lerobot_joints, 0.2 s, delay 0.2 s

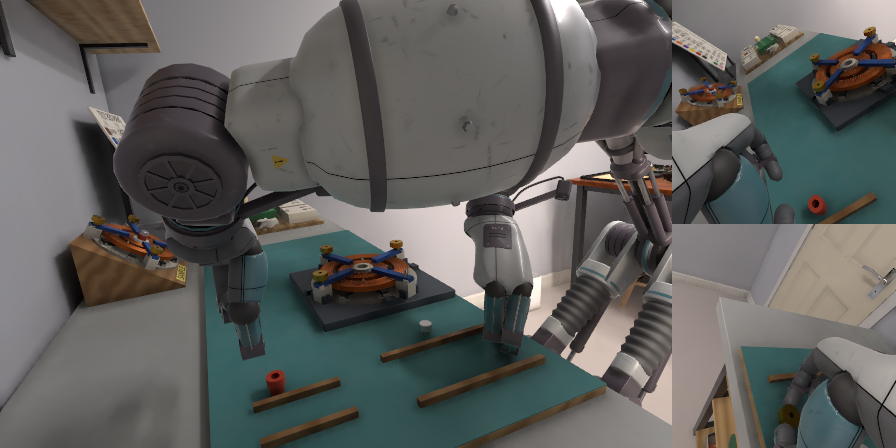R joints 133 9 -110 111 57 -50 71, 580 264 13, -1 0 -100, 66 75 -1, 9, tips 24 36 132, 26 77 134, 9 54 91. L joints 127 34 -101 53 134 -75 -77, 910 225 90, 0 0 -100, -1 100 0, 17, tips 24 -32 133, 26 -85 135, 9 -54 93. Torso joints 362. Base. Camera 923 626 313, -30 -92 -25, -94 33 -9
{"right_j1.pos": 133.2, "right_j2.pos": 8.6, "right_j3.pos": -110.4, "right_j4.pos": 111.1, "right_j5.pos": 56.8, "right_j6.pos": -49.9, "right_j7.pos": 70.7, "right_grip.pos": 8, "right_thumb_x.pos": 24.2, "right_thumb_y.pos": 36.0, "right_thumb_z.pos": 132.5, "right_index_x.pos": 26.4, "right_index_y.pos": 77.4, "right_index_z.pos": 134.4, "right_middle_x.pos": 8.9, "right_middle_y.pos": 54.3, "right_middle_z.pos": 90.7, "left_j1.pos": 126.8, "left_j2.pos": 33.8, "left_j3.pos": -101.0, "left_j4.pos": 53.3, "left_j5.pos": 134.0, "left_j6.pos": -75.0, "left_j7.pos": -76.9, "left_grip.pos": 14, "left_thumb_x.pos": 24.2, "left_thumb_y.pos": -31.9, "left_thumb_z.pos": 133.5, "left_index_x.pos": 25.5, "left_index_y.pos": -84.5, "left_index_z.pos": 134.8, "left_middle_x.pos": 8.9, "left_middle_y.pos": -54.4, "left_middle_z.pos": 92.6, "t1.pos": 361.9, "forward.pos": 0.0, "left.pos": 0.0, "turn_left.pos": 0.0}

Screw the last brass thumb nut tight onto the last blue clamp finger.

{"right_j1.pos": 136.2, "right_j2.pos": 10.0, "right_j3.pos": -110.7, "right_j4.pos": 110.5, "right_j5.pos": 64.7, "right_j6.pos": -42.8, "right_j7.pos": 57.5, "right_grip.pos": 0, "right_thumb_x.pos": 25.2, "right_thumb_y.pos": 44.0, "right_thumb_z.pos": 130.4, "right_index_x.pos": 27.4, "right_index_y.pos": 70.4, "right_index_z.pos": 132.4, "right_middle_x.pos": 8.9, "right_middle_y.pos": 53.7, "right_middle_z.pos": 85.2, "left_j1.pos": 126.5, "left_j2.pos": 33.8, "left_j3.pos": -101.0, "left_j4.pos": 53.3, "left_j5.pos": 134.0, "left_j6.pos": -74.8, "left_j7.pos": -77.0, "left_grip.pos": 14, "left_thumb_x.pos": 24.6, "left_thumb_y.pos": -31.6, "left_thumb_z.pos": 133.5, "left_index_x.pos": 25.5, "left_index_y.pos": -84.6, "left_index_z.pos": 134.9, "left_middle_x.pos": 8.9, "left_middle_y.pos": -54.2, "left_middle_z.pos": 92.0, "t1.pos": 364.8, "forward.pos": 0.0, "left.pos": 0.0, "turn_left.pos": 0.0}
